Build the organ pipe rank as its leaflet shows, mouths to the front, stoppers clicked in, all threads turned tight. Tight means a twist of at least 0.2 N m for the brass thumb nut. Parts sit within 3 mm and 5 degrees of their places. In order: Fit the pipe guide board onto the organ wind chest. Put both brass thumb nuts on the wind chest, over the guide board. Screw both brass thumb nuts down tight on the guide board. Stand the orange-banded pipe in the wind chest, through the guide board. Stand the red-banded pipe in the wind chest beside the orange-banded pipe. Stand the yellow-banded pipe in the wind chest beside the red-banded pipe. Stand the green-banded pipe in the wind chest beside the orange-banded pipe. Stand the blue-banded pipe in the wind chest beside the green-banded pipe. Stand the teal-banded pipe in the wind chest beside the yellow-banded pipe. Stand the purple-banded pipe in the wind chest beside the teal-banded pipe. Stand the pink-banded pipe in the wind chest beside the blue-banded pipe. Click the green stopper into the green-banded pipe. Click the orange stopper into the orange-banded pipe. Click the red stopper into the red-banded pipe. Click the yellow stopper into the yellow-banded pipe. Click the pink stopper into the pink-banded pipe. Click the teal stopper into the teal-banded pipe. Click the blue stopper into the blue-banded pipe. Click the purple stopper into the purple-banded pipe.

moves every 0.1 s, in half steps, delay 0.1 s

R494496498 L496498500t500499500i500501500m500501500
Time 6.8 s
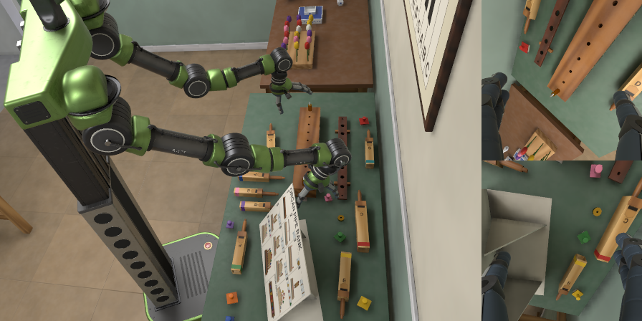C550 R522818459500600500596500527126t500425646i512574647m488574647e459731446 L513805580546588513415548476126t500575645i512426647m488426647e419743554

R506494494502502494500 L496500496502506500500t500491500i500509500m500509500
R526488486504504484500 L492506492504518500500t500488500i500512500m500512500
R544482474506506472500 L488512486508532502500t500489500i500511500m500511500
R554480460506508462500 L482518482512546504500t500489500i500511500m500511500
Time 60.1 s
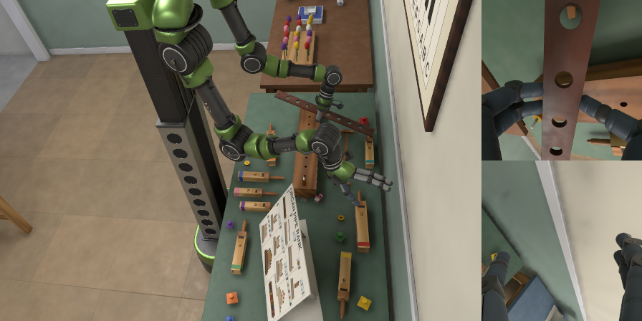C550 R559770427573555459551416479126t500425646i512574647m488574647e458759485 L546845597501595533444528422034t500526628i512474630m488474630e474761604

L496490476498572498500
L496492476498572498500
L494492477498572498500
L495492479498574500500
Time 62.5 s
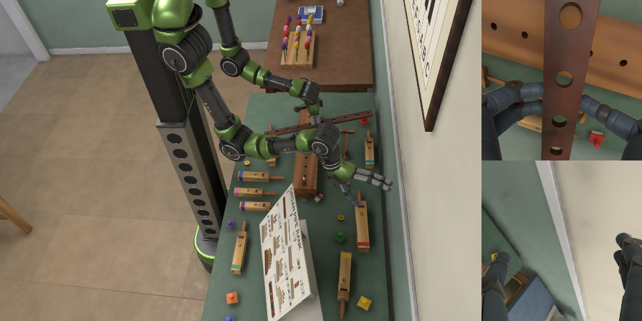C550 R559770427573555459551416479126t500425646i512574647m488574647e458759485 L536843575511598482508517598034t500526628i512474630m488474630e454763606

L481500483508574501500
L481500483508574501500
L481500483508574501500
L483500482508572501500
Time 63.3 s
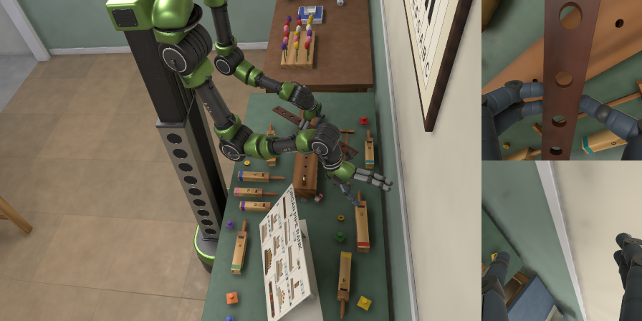C550 R559770427573555459551416479126t500425646i512574647m488574647e458759485 L530843568496599490584509554034t500526628i512474630m488474630e447763610

L479500483508574499500
L479502483508572497500
L481500483508568497500
L481500485508562497500t500487495
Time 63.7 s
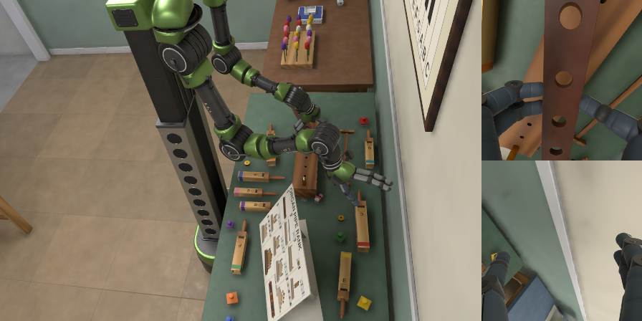C550 R559770427573555459551416479126t500425646i512574647m488574647e458759485 L526844565494600498599506515034t500526628i512474630m488474630e444763612

L484500486508556497500
L486500488506548497500
L491500493504532497500
hold
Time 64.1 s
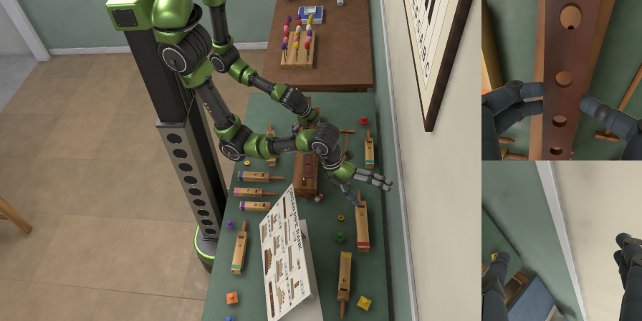C550 R559770427573555459551416479126t500425646i512574647m488574647e458759485 L524844563496600503599504488034t500526629i512475630m488475630e443763613

hold
hold
hold
L498502500498500498500
L496506501
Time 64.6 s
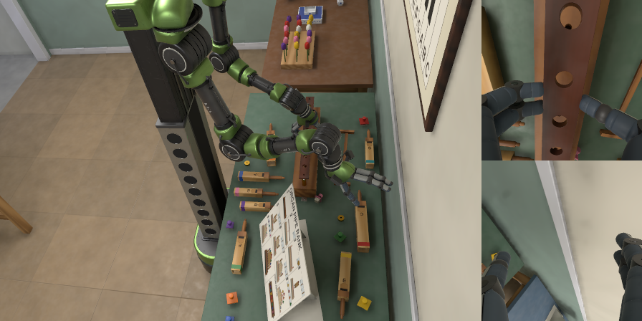C550 R559770427573555459551416479126t500425646i512574647m488574647e458759485 L524844563496600504599504484034t500526629i512475630m488475630e443763614

L496508501
L496508503500500498500
L498508502
L498508500
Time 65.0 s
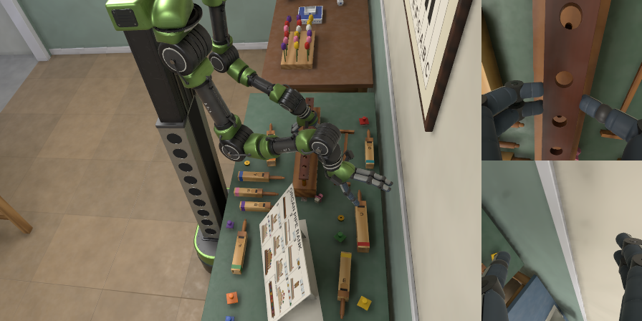C550 R559770427573555459551416479126t500425646i512574647m488574647e458759485 L524846563497600503599503484034t500526629i512475630m488475630e442763614

L498510500
L498512500
L498514500
L498514500
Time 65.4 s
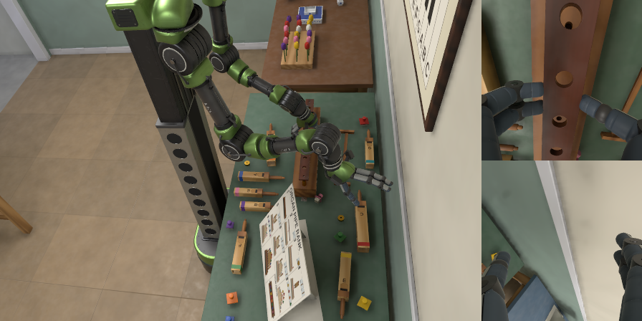C550 R559770427573555459551416479126t500425646i512574647m488574647e458759485 L524848563498600503599503484034t500526629i512475630m488475630e443763614

L498514500
L498512500
L498510502
hold
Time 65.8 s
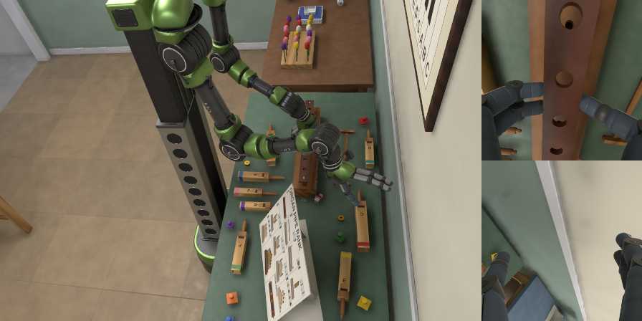C550 R559770427573555459551416479126t500425646i512574647m488574647e458759485 L524850563498600503599503484034t500526629i512475630m488475630e443763613

hold
L500498500
hold
hold
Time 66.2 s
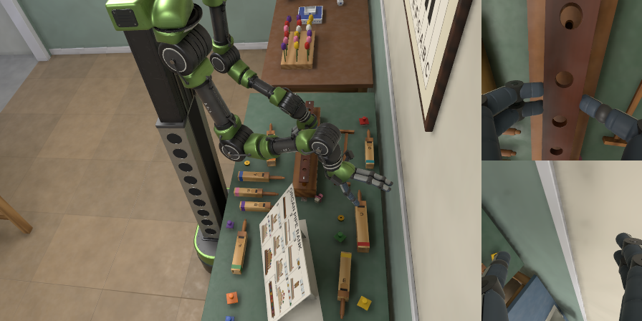C550 R559770427573555459551416479126t500425646i512574647m488574647e458759485 L524851563498600503599503484034t500526629i512475630m488475630e443763613

hold
L498500500
L498502500t500489496i500509497m500509497
Lt500496499i500503499m500503499
Lt500501500i500499500m500499500
Lt500502500i500498500m500498500
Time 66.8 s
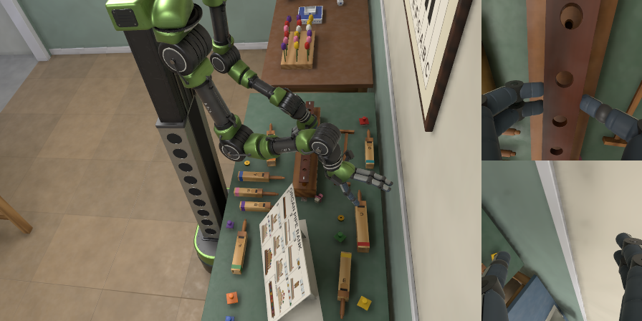C550 R559770427573555459551416479126t500425646i512574647m488574647e458759485 L524851563498600503599503484035t500527629i512474630m488474630e444763613

Lt500503500i500497500m500497500
Lt500504500i500496500m500496500
Lt500504500i500496500m500496500
L498500502
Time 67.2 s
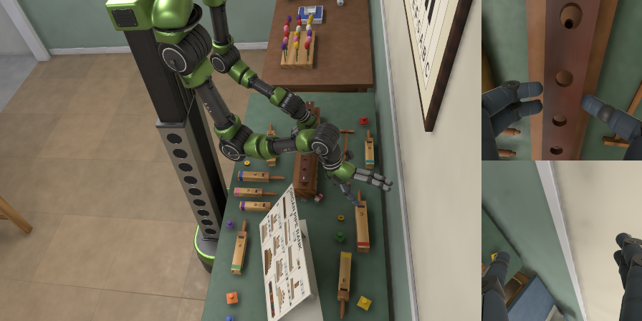C550 R559770427573555459551416479126t500425646i512574647m488574647e458759485 L524851563498600503599503484043t500531629i512471630m488471630e444763613

hold
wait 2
L498492500
L498484500
L498472500
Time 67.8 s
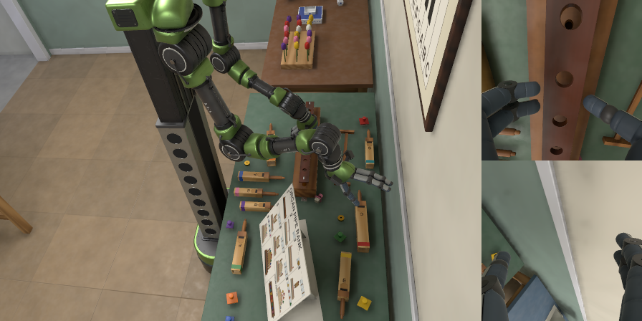C550 R559770427573555459551416479126t500425646i512574647m488574647e458759485 L524851563498600503599503484047t500533629i512469630m488469630e444763613

L498462500
L500450500
L500444500
L500456500
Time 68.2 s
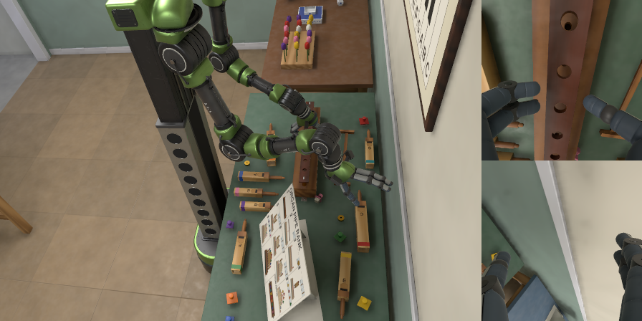C550 R559770427573555459551416479126t500425646i512574647m488574647e458759485 L524844563498600503599503484047t500533629i512469630m488469630e442763614

hold
hold
hold
hold
hold
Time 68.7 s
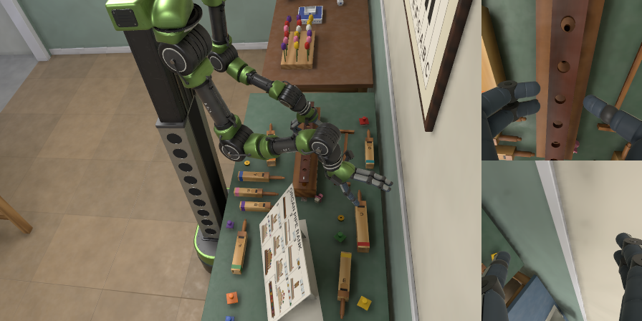C550 R559770427573555459551416479126t500425646i512574647m488574647e458759485 L524840563498600503599503484047t500533629i512469630m488469630e441763615

Li500499501m500499501
Lt500506506i500494506m500494506
Lt500519514i500481514m500481514
Lt500533516i500468516m500468516
Lt500532511i500465510m500465510
Li500477503m500477503
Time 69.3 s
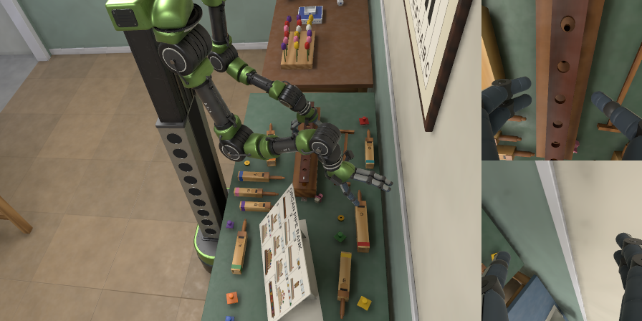C550 R559770427573555459551416479126t500425646i512574647m488574647e458759485 L524840563498600503599503484084t500551643i512450644m488450644e441763615

Lt500512499i500489499m500489499
Li500497500m500497500
hold
R498500502500498500500t500504500i500496500m500496500 L496498501t500496500i500505500m500505500
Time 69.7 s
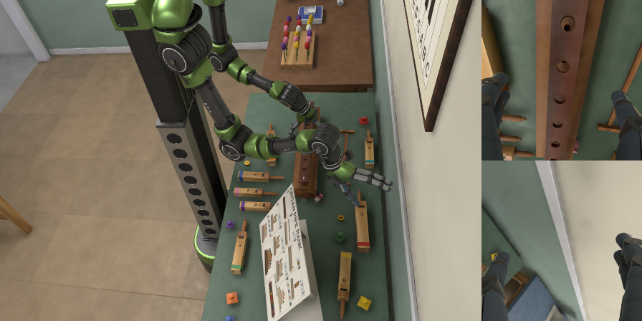C550 R559770427573555459551416479126t500425646i512574647m488574647e458759485 L524840563498600503599503484126t500574646i512426646m488426646e441763615

R497508507496490503500t500512500i500488500m500488500 L490496500500504498500t500488500i500512500m500512500
R496520511491482508500 L479494497499506496500t500488500i500511500m500511500
R495534519486470512500t500511499i500489499m500489499 L471492495499510496500t500489500i500511500m500511500
R496546523480460515500t500511499i500489499m500489499 L465492494499512494500t500489500i500511500m500511500
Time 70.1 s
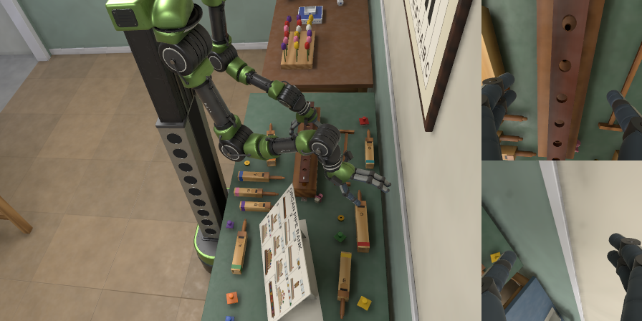C550 R559771428574555462553417483112t500435646i512564647m488564647e457760485 L523840562499600503598502482111t500565646i512436647m488436647e440763616

R495556529477452518500t500511500i500489500m500489500 L458490492499514494500t500489500i500511500m500511500
R495562531475446518500t500512500i500488500m500488500 L454490489499516494500t500489500i500511500m500511500
R493566533473444521500t500513500i500487500m500487500 L447490488499518494500t500489500i500511500m500511500
R493568533473442523500t500512500i500488500m500488500 L444492489499522494500t500489500i500511500m500511500
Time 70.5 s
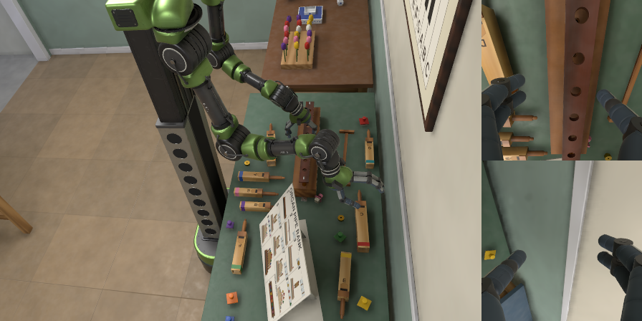C550 R559780432577558474562422508086t500448645i512551647m488551647e454761487 L517838561502600503597499475086t500552646i512449647m488449647e437761620

R493566532471442523500t500512500i500488500m500488500 L436496490499524496500t500489500i500511500m500511500
R491566534471440523500t500512500i500488500m500488500 L430498491497526496500t500489500i500512500m500511500
R491566534473440521500t500512500i500488500m500488500 L428502491498526498500t500488500i500512500m500512500
R492566536473440521500t500511500i500488500m500488500 L428506491498526498500t500488500i500512500m500512500
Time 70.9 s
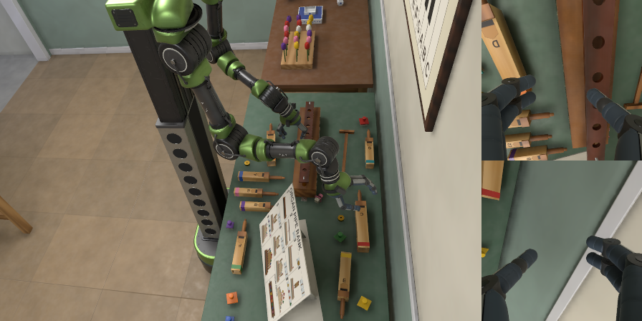C550 R558792438575566491563434541057t500462645i512537647m488537647e452761489 L507837559506600502592496462060t500539646i512462647m488461647e434759628

R493564533473442521500t500508498i500494499m500494499 L428512491498526500500t500496499i500503499m500503499
R493566533473442523500t500503500i500498500m500498500 L428514491498526500500t500485496i500512497m500511497
R493566533473440523500t500507498i500495499m500495499 L428518493500528500500t500497499i500502499m500503499
R493566533473440521500t500516495i500487497m500487497 L430520493500528502500t500486496i500511498m500511498
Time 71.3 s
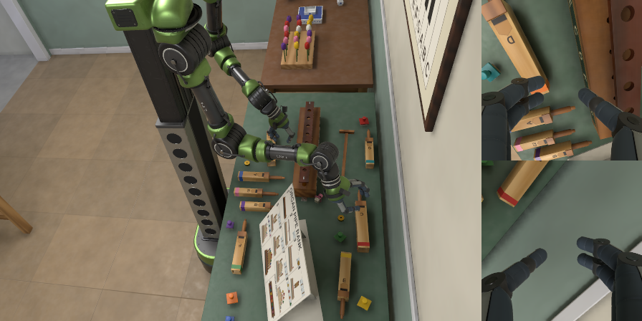C550 R557804444567574505550450571036t500473645i512527646m488527646e450762490 L495839557507600500585494448039t500528645i512472646m488471646e434757636

R491564534473440521500t500503500i500497500m500497500 L430522493500530502500t500503501i500500501m500500501
R491564534473440521500t500495502i500502501m500502501 L430524493498530502500t500494499i500505500m500504500
R491562534473440521500i500506502m500506502 L430524495498530502500t500507503i500497502m500497502
R491562534473440521500 L430526495499530504500t500505502i500497501m500498501
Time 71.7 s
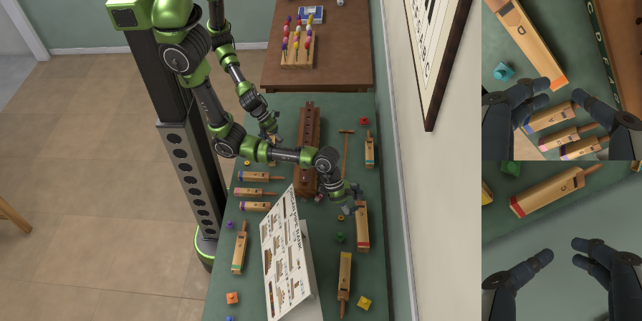C550 R555815450553584514526468591025t500479644i512521646m488521646e450762491 L483842556506600499575495435027t500521644i512478646m488477646e438756642

R492564536473442521500 L432526495499530504500
R491564534473442521500 L432526495501530504500
R491564534473440521500 L434524494501530504500
R491564534473440519500 L434524494501530504500
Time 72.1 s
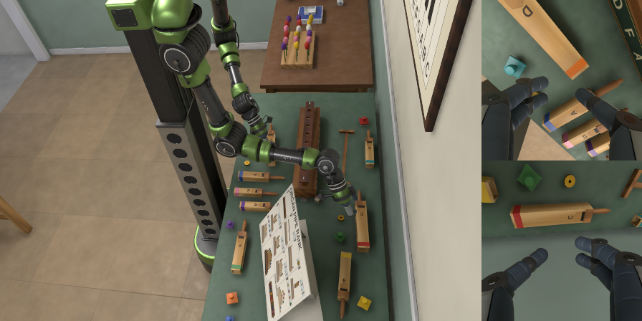C550 R554826456537592516496485599033t500474645i512525647m488525647e451762492 L472847555505600498563496422033t500526646i512475647m488476647e444755646

R490564536475440518500 L438522494498528502500
R488562536475440518500 L441524495498526502500
R488562536475440518500 L449524496500524502500
R488566536475440518500 L455526499501520504500
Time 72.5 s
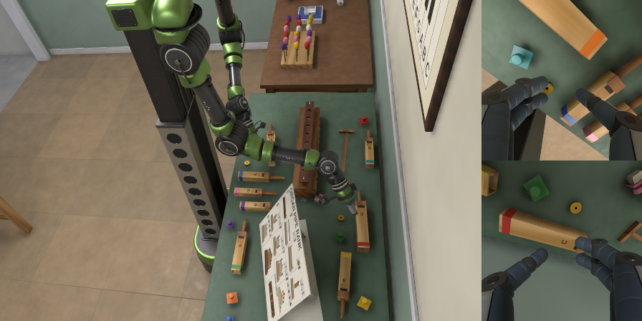C550 R552838461521597511462497593034t500474645i512525647m488525647e453761493 L462851554503600497549496413034t500526646i512475647m488475647e451755646

R485572535479444520500 L464526500503516504500
R485574533483448519500 L468526501503514504500
R486572527489456518500 L473526498502512502500
R487564520492466513500 L478524500502510502500
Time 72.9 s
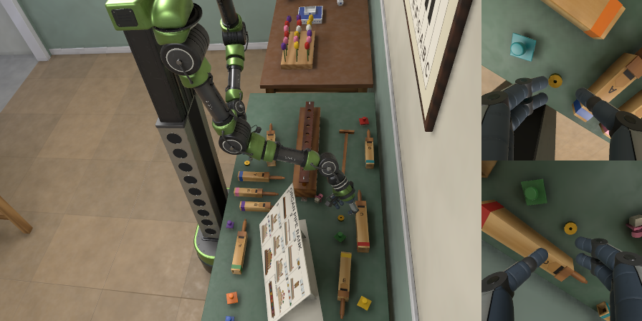C550 R550850467507600503434502575034t500474645i512525647m488525647e456761494 L455855553501600498540498408034t500526646i512475647m488475647e455756644

R490542512497480509500 L484516501
hold
R496504503
hold
